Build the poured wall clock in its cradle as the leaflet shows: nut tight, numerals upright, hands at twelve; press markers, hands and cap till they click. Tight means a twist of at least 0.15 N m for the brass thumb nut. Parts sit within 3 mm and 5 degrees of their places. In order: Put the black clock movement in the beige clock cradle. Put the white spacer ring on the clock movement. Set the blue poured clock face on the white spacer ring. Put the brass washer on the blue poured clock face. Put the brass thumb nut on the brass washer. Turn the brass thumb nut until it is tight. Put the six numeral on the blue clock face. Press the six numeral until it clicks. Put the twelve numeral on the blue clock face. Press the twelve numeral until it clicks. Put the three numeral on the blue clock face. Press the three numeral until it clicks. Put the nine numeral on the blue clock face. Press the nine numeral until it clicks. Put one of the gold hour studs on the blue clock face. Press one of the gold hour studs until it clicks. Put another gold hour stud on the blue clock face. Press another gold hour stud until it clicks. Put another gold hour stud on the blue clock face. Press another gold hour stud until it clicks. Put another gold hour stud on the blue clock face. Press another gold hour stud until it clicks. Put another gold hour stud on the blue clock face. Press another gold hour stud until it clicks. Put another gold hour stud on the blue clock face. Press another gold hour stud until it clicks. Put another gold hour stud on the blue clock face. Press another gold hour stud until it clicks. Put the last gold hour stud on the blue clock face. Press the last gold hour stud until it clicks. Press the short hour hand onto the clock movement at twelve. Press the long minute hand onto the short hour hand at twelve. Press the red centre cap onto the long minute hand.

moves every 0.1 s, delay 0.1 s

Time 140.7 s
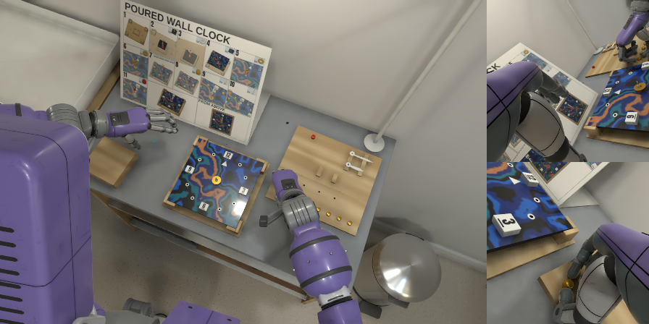C567 R525758336499600507488493599007t518531607i518561608m507543574r490540566e548701237 L444724362536593512412538471096t515509624i521398625m504398625r488397622e341666321

Rt500503500i501495500
Ri500495500
Rt500503500i500499500
Rt500501499i500498498m500500499
Rt500501498i500497497m500500497r500500497
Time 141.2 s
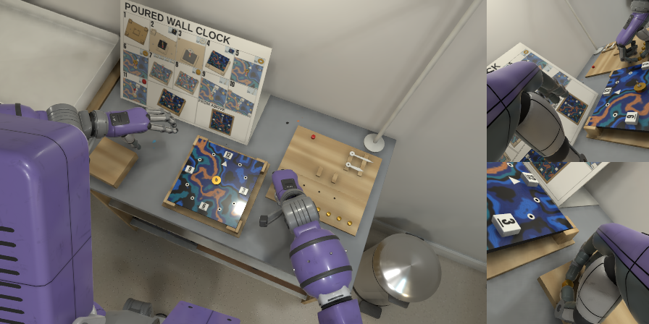C567 R525758336499600507488493599002t517533607i519557609m507543574r490540566e548701237 L444724362536593512412538471096t515509624i521398625m504398625r488397622e341666321

Rt501502499i501495498
R500498500t500503499m500500497
R500494500t500502499m500500497r500500497
R500490500m500500497
R500486500
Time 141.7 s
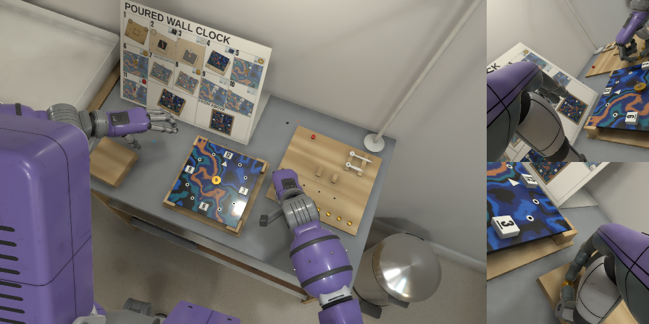C567 R525757336499600507488493599001t518534606i519556608m507543570r490540562e548700237 L444724362536593512412537471096t515509624i521398625m504398625r488397622e341666321

R496480503500502500500m500500498r500501498
R489473507500504500500
R477475513500506500500
R467487519499509500500
R459496524500511500500
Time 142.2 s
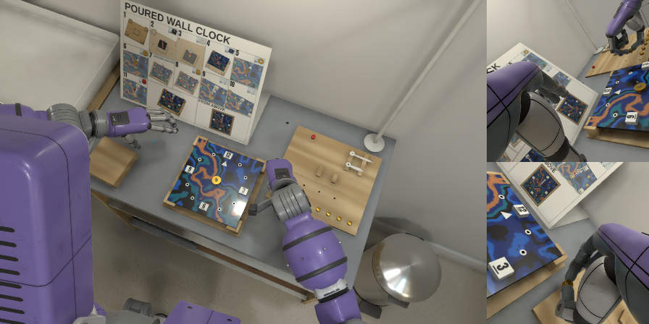C567 R518746340499600507495493600001t518534606i519556608m507543567r490541559e548700240 L444724362536593512412537471096t515509624i521398625m504398625r488397622e341666321

R458500524500511500500e472524536
R458500524500512500500
R458499524500512499500
R457500524500512499500
R457500525500512500500
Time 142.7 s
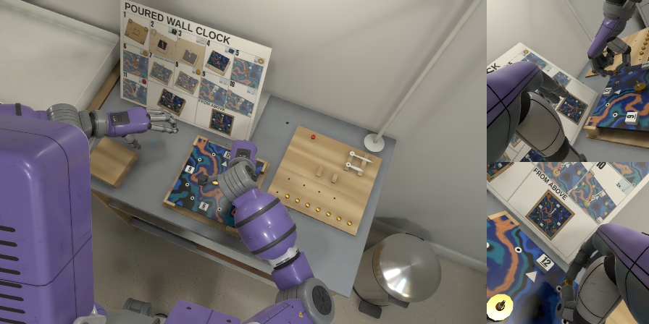C567 R495745353501600507517493598001t518534606i519556608m507543567r490541559e532713260 L444724362536593512412537471096t515509624i521398625m504398625r488397622e341666322

R463504521500510500500
R473511515500507499500
R484513509501504499500
R493507504501502500500
hold
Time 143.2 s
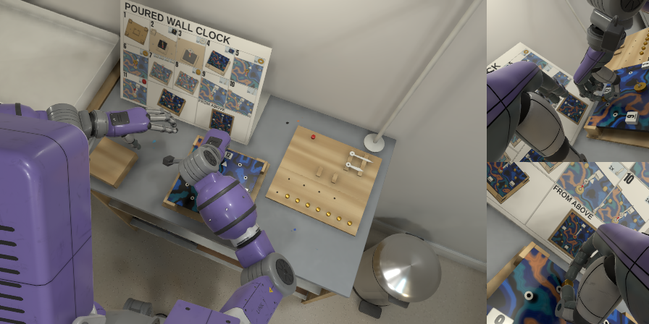C567 R481749361502600507530493595001t518534606i519556608m507543567r490541559e514718273 L444724362536593512412537471096t515509624i521398625m504398625r488397622e341666322

hold
R500502500
R501503500
R501504500
R500504500
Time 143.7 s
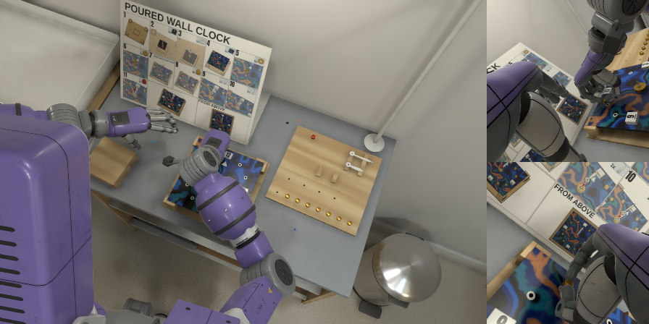C567 R481750361502600507531493595001t518534606i519556608m507543567r490541559e513718273 L444724362536593512412538471096t515509624i521398625m504398625r488397622e341666322

R500504500
R500505500
R500504500e502498501
R500503500
hold
